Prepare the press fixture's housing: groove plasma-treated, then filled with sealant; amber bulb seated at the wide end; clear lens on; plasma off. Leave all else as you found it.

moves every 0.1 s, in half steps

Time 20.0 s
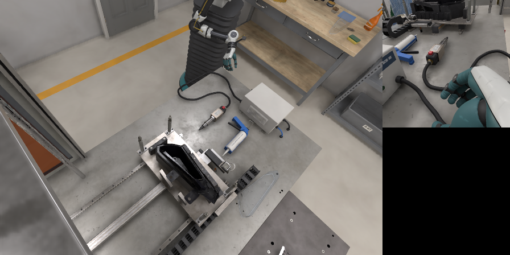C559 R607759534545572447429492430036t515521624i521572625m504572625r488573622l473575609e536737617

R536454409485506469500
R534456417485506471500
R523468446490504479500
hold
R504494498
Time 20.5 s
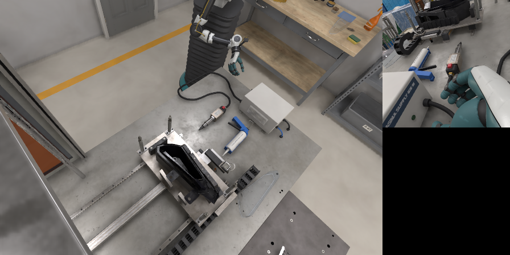C559 R614751518555557439425500433036t515521624i521572625m504572625r488573622l473575609e537734601

hold
hold
R526522482498502502500
R551546464496504502500
R572564456
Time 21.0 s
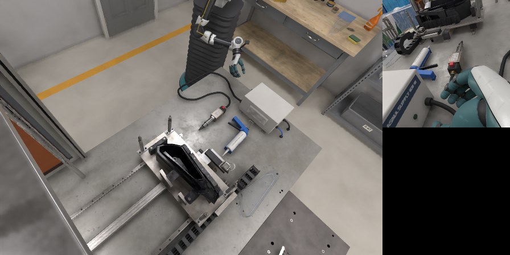C559 R618755514554556437425499434036t515521624i521572625m504572625r488573622l473575609e544737602

R576564461500500500500
R577562469502496500500
R574556477502494500500
R551536489
hold
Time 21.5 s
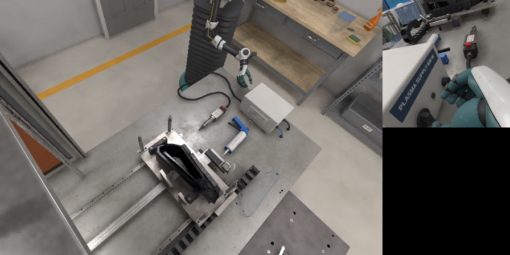C559 R635769507555556439426500433036t515521624i521572625m504572625r488573622l473575609e564740602

R504500502
hold
hold
hold
hold
R498496502
